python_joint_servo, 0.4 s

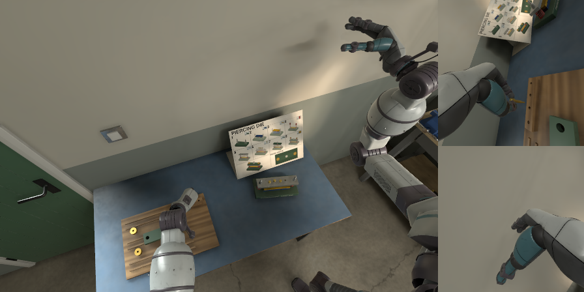R joints 65 39 16 128 23 -91 100, 621 -470 742, 93 36 0, 36 -93 6, 119, tips 21 -14 152, 30 130 154, 6 130 155. L joints 78 49 -70 91 81 -43 -50, 819 194 127, 46 6 -89, -23 97 -5, 0, tips 21 -43 153, 25 -71 155, 9 -56 79. Torso joints 529. Base. Camera 418 318 1156, 41 -37 -83, -71 -71 -3
right.servo_j([1.138, 0.678, 0.271, 2.240, 0.406, -1.584, 1.749])
right.gripper.move(0.119)
right.move_thumb(0.021, -0.014, 0.152)
right.move_index(0.030, 0.130, 0.154)
right.move_middle(0.006, 0.130, 0.155)
left.servo_j([1.364, 0.848, -1.218, 1.581, 1.408, -0.744, -0.878])
left.gripper.move(0.000)
left.move_thumb(0.021, -0.043, 0.153)
left.move_index(0.025, -0.071, 0.155)
left.move_middle(0.009, -0.056, 0.079)
torso.move(0.529)
base.move(0.000, 0.000, 0.000)

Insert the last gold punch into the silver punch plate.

right.servo_j([1.141, 0.679, 0.271, 2.240, 0.408, -1.586, 1.749])
left.servo_j([1.360, 0.810, -1.232, 1.794, 1.099, -0.804, -0.465])
left.move_thumb(0.022, -0.051, 0.151)
left.move_index(0.026, -0.063, 0.152)
left.move_middle(0.009, -0.055, 0.080)
